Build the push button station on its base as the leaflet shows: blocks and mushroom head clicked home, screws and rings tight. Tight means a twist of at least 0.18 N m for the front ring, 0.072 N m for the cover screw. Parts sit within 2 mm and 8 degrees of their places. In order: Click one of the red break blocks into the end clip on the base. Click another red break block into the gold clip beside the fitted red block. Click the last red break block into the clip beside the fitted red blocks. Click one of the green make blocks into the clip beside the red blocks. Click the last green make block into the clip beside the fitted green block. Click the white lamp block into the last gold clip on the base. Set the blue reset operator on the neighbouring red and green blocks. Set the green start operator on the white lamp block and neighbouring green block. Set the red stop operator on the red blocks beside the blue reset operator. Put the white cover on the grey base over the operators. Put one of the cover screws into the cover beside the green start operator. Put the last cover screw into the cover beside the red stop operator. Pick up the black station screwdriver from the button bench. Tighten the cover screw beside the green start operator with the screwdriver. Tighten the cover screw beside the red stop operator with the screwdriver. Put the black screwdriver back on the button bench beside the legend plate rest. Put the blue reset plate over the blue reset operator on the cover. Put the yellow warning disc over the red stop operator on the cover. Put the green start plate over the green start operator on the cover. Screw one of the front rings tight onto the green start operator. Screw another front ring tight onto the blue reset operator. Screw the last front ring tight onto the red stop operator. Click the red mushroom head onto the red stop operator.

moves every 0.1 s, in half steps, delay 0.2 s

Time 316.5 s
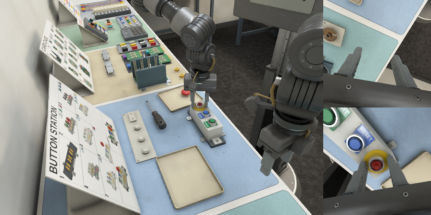C539 R526640418500600500400500505037e484543452 L558616329500600500587500549056e607520306

R500500500500374500500e505478488
R500500500500374500500
R502500500500374500500
R502500500500374500500e505476488
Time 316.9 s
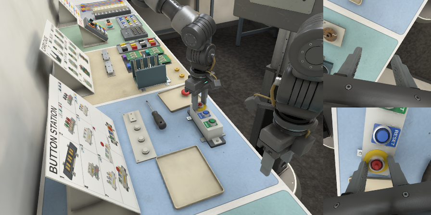C539 R526640418500600500433500426037e485539450 L558616329500600500587500549056e607520306

R500500502500374500500
R498498500500374500500
R500498500500374498500
R500500500500374498500e507476487
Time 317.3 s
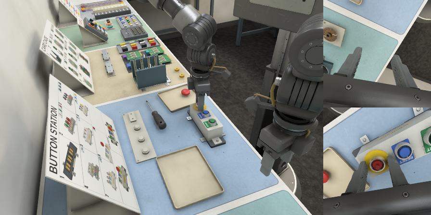C539 R526640418500600500505500400037e486534447 L558616329500600500587500549056e607520306

R500500500500374500500e502494496 Le500498500
R500500500500374500500
R500500500500374500500
R500500500500372500500e498498500
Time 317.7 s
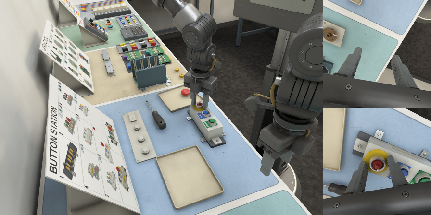C539 R526639418500600500587500450037e487531445 L558616329500600500587500549056e607520306

R500500502500374500500
R500500500500374498500
R500500500500374500500e496502502
R500498500500374500500
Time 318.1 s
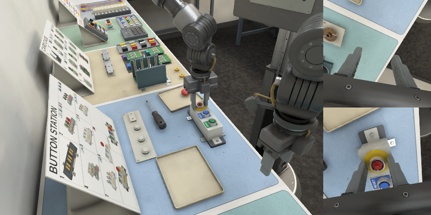C539 R526640418500600500593500537037e487531445 L558616329500600500587500549056e607519306

R500500502500374500500
R500500500500374500500e496506504 Le500498500
R502500500500374498500
R500500500500374498500
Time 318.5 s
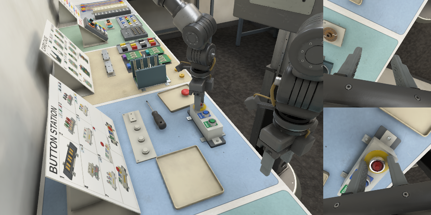C539 R526640418500600500530500595037e488530445 L558616329500600500587500549056e607520306

R498500500500382500482
R500500500500424500500
R502498500500468500500
hold
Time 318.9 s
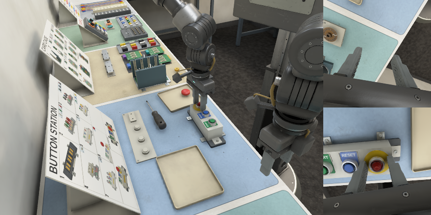C539 R526640418500600500449500586031e488530445 L558616329500600500587500549056e607519306

hold
hold
R500500502500500500490
R500500502500508500500
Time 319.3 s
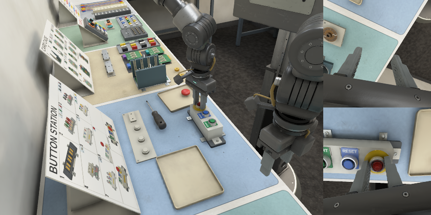C539 R526640418500600500444500583027e488529444 L558616329500600500587500549056e607519306

R500500502500550500500
R500500500500596500500
R500500500500620500500
R500500500500624500500
R500500500500626500500e493516511
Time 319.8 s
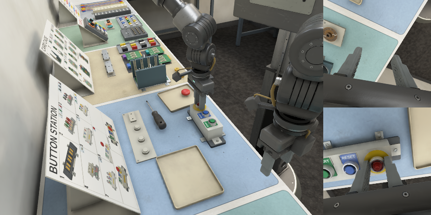C539 R526640418500600500474500597027e487531446 L558616329500600500587500549056e607519306

R500500500500626500500
R500500500500628500500
R500500500500628500500
R500500500500628500500
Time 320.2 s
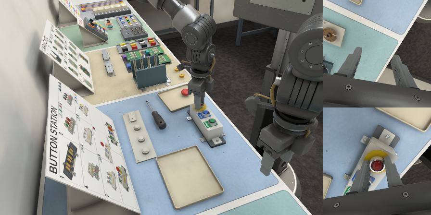C539 R526640418500600500558500581027e486535448 L558616329500600500587500549056e607520306

R500500500500628502500e497518508
R500500500500626502500
R500500500500626502500
R498500500500626500500
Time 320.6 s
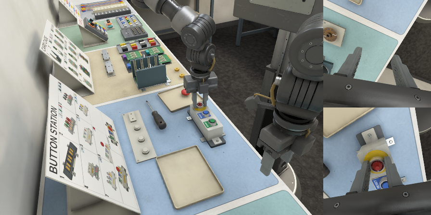C539 R526640418500600500600500505027e484540450 L558616329500600500587500549056e607519306

R498500500500628500500e497512508
R498500500500628500500
R498500500500626502500e502502498
R498500500500626502500e502496496
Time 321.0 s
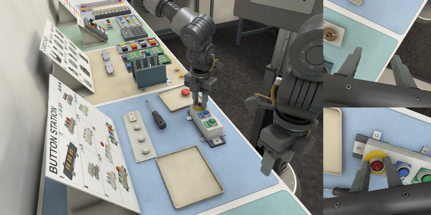C539 R526640418501600500567499426027e484544453 L558616329500600500587500549056e607519306

R498500500500626500500
R498500500500626500500e500506502
R498500502502626500500e502490494
R498500502502626500500
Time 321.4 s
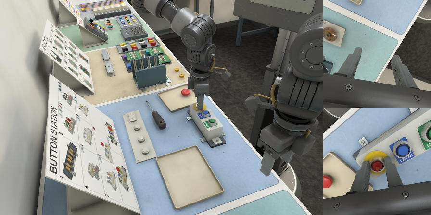C539 R526640418500600500484500401027e484545453 L558616329500600500587500549056e607519306

R498500502500626500500
R498500502500626500500e500496500
R498500502500626500500e503486492
R498500502500628500500
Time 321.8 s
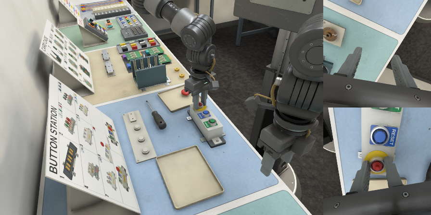C539 R526640418500600500413500451027e484546453 L558616329500600500587500549056e607519306

R500500502500618500510
R500500502502576500500
hold
R500498500500506500500
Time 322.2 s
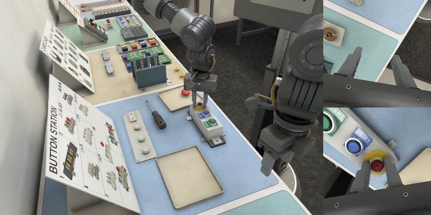C539 R526640418500600499406500535027e483546453 L558616329500600500587500549056e607519306

R502498500500494500500
R500500500500456500500e500488496
R500500500500414500500
R500500500500392500500
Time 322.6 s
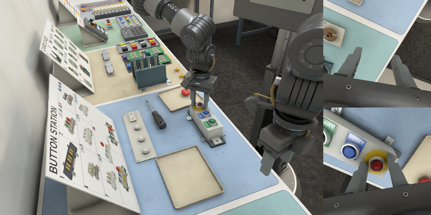C539 R526640418500600500412500547037e484547453 L558616329500600500587500549056e607519306

R502500500500388500500e501482492
R500500502500388500500
R500498500500388500500
R500500500500390500500e503478490
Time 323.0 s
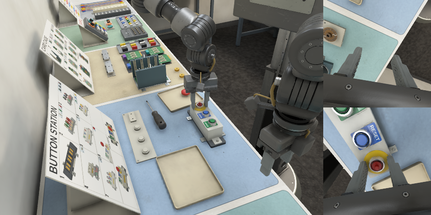C539 R526640418500600500402500481037e484543452 L558616329500600500587500549056e607519306

R500500500500390498500
R500500500500390500500
R500500500500388500500
R500500500500388500500
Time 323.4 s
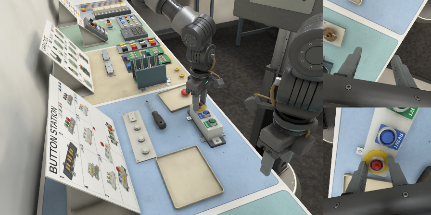C539 R526640418500600500443500417037e485539450 L558616329500600500587500549056e607519306

R500498500500388500500e505480490
R500500502500388500500
R500500500500394500483e507478487
R500500500500432500500
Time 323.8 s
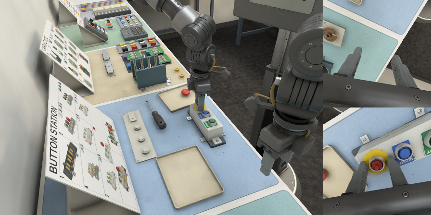C539 R526640418500600500519500402037e486536448 L558616329500600500587500549056e607519306

R500498500500472500500
hold
R500500500500508500500
R500500500500544500500
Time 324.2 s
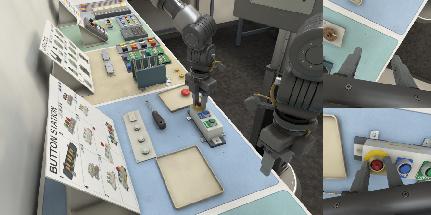C539 R526640418500600500564500423028e487533446 L558616329500600500587500549056e607519306

R500500500500582500500
R500498500500602500490
R500500500500608500500e497516508
R500498500500608500500
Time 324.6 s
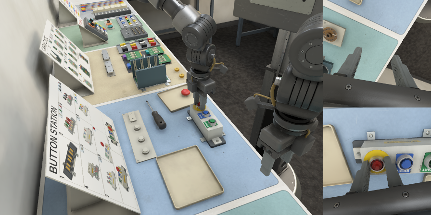C539 R526640418500600500540500408027e486535447 L558616329500600500587500549056e607519306

R500498500500608500500
R500498500500608500500e497516508
R500498500500608500500
R500498500500608502500
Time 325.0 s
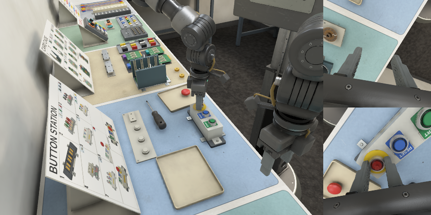C539 R526640418500600500466500406027e485539450 L558616329500600500587500549056e607519306

R500498500500608500500
R500498500500598500500e498512506
R500498500500586500500
R500498500500554500500
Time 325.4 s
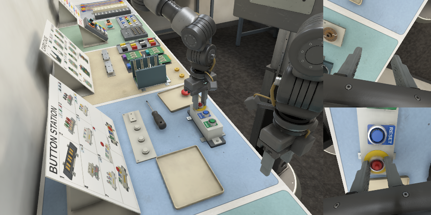C539 R526640418500600500411500455027e484543451 L558616329500600500587500549056e607519306

R500498498500524500500
hold
hold
R498500500500504500510
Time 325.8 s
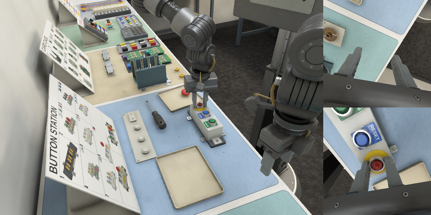C539 R526640418500600500400500492027e484544452 L558616329500600500587500549056e607519306

hold
hold
hold
R500496502500500500516
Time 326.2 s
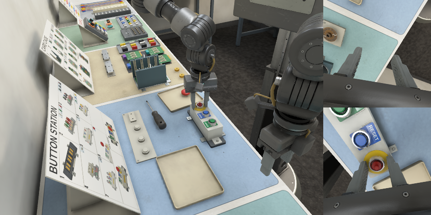C539 R526640418500600500400500494037e484544452 L558616329500600500587500549056e607519306

R500482506
R497470518500502500500
R486472557500510500500
R477484600500518500500e459484577
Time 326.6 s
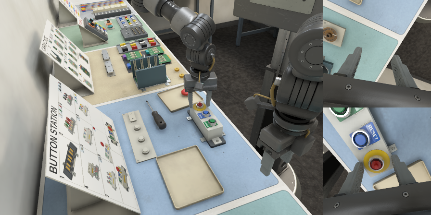C539 R526639418500600500400500495053e483543452 L558616329500600500587500549056e607519306

R468496626500524500500
R467504633500524500500
R470520626500522500500
R475532610500520500500
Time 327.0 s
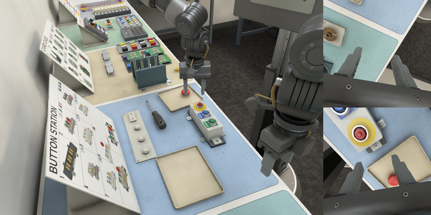C539 R522635432500600500400500503053e476540466 L558616328500600500587500549056e607519306

R483542575500514500500
R491540539500508500500
R497526512
R500510502
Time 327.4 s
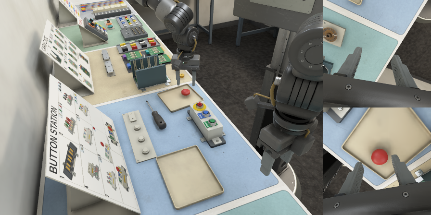C539 R516640457500600499402500519053e471546490 L558616329500600500587500549056e607519306

hold
hold
hold
R500518500
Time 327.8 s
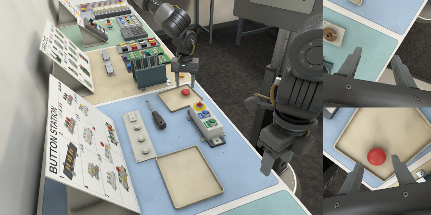C539 R515644459500600500402500521053e471549492 L558616329500600500587500549056e607519306

R502534500e508522493
R504542500e508528495
R500538498
R500526500500500500500
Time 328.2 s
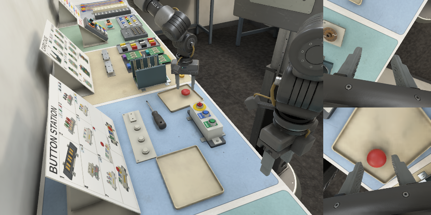C539 R516647459500600500402500521053e472551492 L558616329500600500587500549056e607519306

R500508502
hold
R500500500500500500473
R500500500
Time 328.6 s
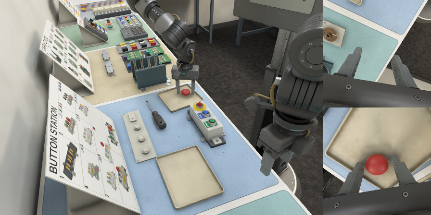C539 R516653459500600500402500520053e472555492 L558616329500600500587500549056e607519306

hold
hold
hold
hold
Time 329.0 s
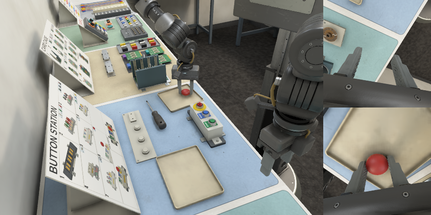C539 R516653459500600500402500520038e472555492 L558616329500600500587500549056e607519306

R500482500
R500460496500498500500
R503430484500494500500
R508408467500488500500
R516410439502478500500
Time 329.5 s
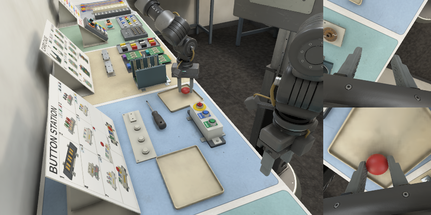C539 R516649459500600500402500520038e472552492 L558616329500600500587500549056e607519306

R522428410502468500500
R527458390502460500500e528458384
R526482382500458500500e537476389
R526498386500460500500e539494401
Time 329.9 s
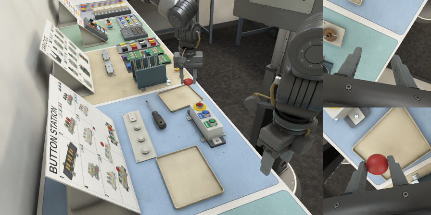C539 R519632447500600500400500506038e472539477 L558616329500600500587500549056e607519306

R525504398498464500500e538500417
R519510425498472500500
R513510451498480500500
R504506476
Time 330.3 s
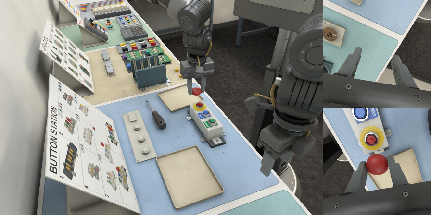C539 R524630424500600501403500478038e480536457 L558616329500600500587500549056e607519306

hold
hold
hold
hold
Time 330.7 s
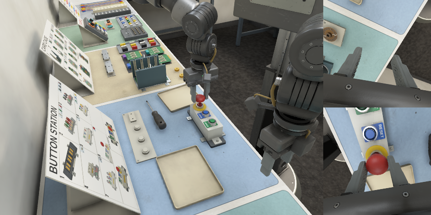C539 R526632418500600500405500469038e483537452 L558616329500600500587500549056e607519306

R502504500
R502508500
R502516502
R500520502
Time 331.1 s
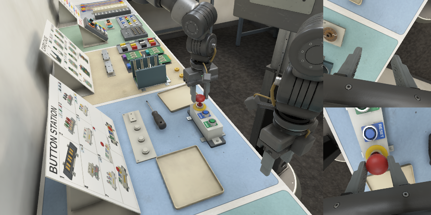C539 R526632418500600500405500469038e483537452 L558616329500600500587500549056e607519306

R500524500
R500528500
R500526500
hold
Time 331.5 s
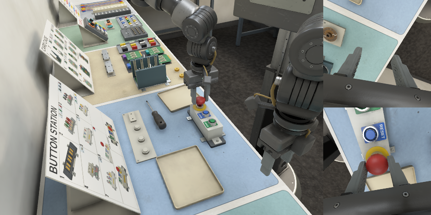C539 R526634418500600500405500469038e483539452 L558615329500600500587500549056e607519306

hold
R500508502
R500498502
hold
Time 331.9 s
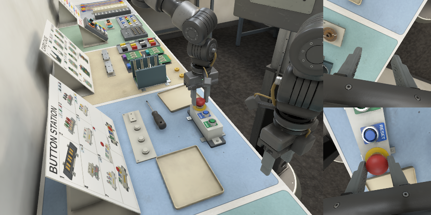C539 R526635418499600500405499469038e484540452 L558616329500600500587500549056e607519306

R500496502
hold
hold
hold
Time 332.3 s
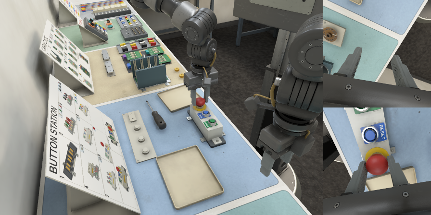C539 R526635418500600500405500469038e484540452 L558616329500600500587500549056e607519306

R500500500
hold
hold
hold
R500500500500500500516
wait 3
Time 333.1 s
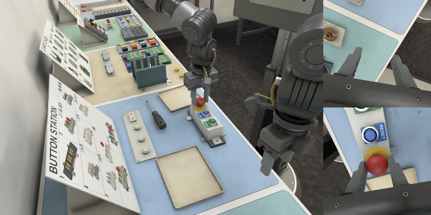C539 R526635418500600500405500469038e484540452 L558616329500600500587500549056e607519306

hold
hold
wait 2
R500492502
R500476502
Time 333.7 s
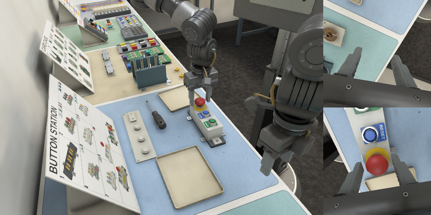C539 R526635418500600500405500469054e484540452 L558616329500600500587500549056e607519306

R494452504e496454502
R483426515e489412513 Le498498502
R466416534e477400542
R442430560
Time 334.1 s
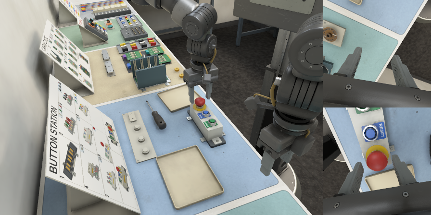C539 R526631418500600500405500469054e483536452 L558616329500600500587500549056e607519306

R423452577
R414476586
R412490588
R410496588
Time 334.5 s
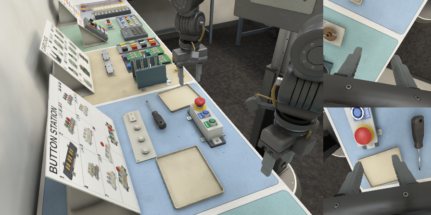C539 R515616428500600500405500469054e476520466 L558616329500600500587500549056e607519306

R414500586e484494625
R415500584
R425500573
R444502556
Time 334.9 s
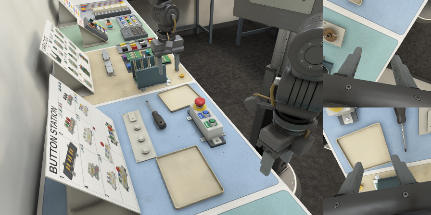C539 R497615446500600500405500469054e470519493 L558616329500600500587500549056e607519306

R466502532
R485500513
hold
hold
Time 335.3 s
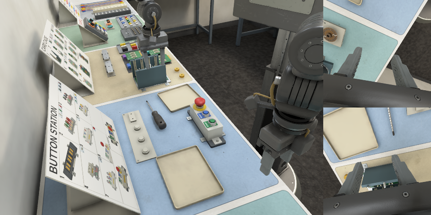C539 R484616458500600500405500469054e470519510 L558615329500600500587500549056e607519306

hold
hold
hold
hold
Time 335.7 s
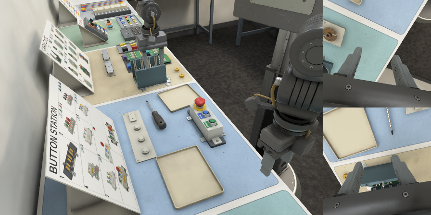C539 R484615458500600500405500469054e470519511 L558616329500600500587500549056e607519306

hold
hold
hold
hold
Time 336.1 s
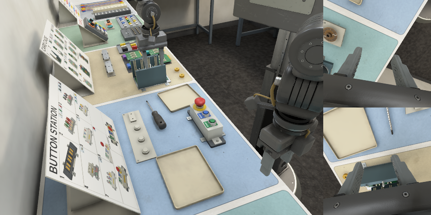C539 R484615458500600500405500469054e470519511 L558616329500600500587500549056e607519306

hold
hold
hold
hold
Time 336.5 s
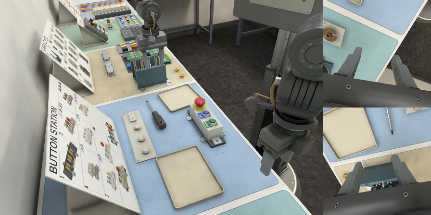C539 R484615458500600500405500469054e470519511 L558616329500600500587500549056e607519306

hold
hold
hold
hold
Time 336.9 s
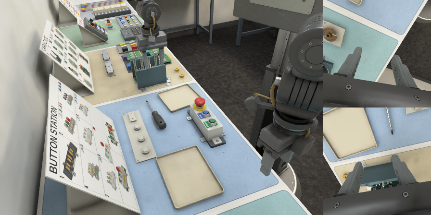C539 R484615458500600500405500469054e470519511 L558616329500600500587500549056e607519306

done
